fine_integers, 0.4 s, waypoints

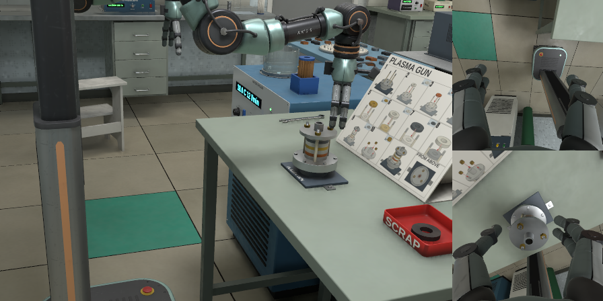R 540 -327 165, 0 1 -100, -51 -86 -1, 86, tips 0 -52 146, 12 51 146, -12 51 147. L 276 290 225, 0 0 -100, 0 -100 0, 126, tips 0 75 145, 12 -74 147, -12 -74 147. Base. Camera -148 -1393 554, 32 87 -37, 94 -33 4
53959,-32699,16534,-30222,8348,15,8588,0,-5240,14580,1152,5052,14649,-1152,5064,14661,27604,29046,22470,31403,-25,-69,12610,0,7512,14546,1152,-7409,14653,-1151,-7409,14653,0,0,0

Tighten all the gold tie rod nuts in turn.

53737,-31800,16499,-31280,2253,72,5491,0,-3885,13692,1151,3007,13083,-1152,3005,13058,27621,28986,22478,31459,-24,-45,12610,0,7516,14543,1152,-7410,14652,-1151,-7410,14652,13,-3,0
